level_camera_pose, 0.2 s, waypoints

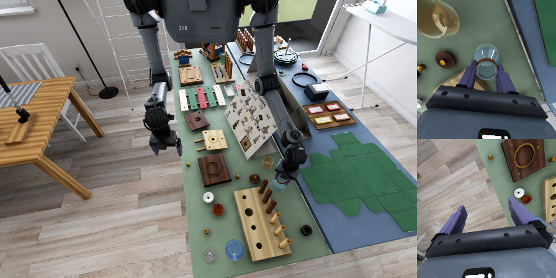R -198 686 481, 0 100 0, 100 0 -8, 94. L 338 890 445, -1 100 0, 82 0 -57, 43. Base. Camera 974, -3 78 62, 100 3 0
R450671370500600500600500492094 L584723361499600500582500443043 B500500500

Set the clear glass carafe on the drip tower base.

L577713364500600500583500444034
